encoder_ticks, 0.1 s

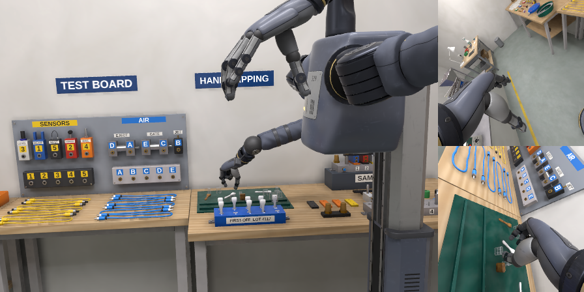R joints -51 48 27 110 9 -48 48, 293 -599 71, -5 -28 -96, 85 -52 10, 18, tips 15 24 125, 15 70 125, 6 43 74, -10 40 66, -21 39 59. L joints 68 122 -30 139 112 -73 29, 291 365 485, 0 0 -100, -100 0 0, 96, tips 15 12 123, 21 -106 124, 4 -106 125, -13 -107 122, -28 -104 102. Torso joints 808. Base. Camera 393 986 505, -4 -99 -17, -100 4 -4
1471,2593,2359,3300,2155,1507,2599,18,15,24,125,15,70,125,6,43,74,-10,40,66,-21,39,59,2820,3438,1710,3629,3327,1215,2379,96,15,12,123,21,-106,124,4,-106,125,-13,-107,122,-28,-104,102,808,0,0,2048

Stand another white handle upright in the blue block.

1429,2629,2421,3180,2362,1641,2528,18,15,23,125,15,70,125,6,43,74,-10,40,66,-21,39,59,2818,3436,1717,3626,3329,1211,2379,96,15,12,123,21,-106,124,4,-106,125,-13,-107,122,-28,-104,102,805,0,0,2048
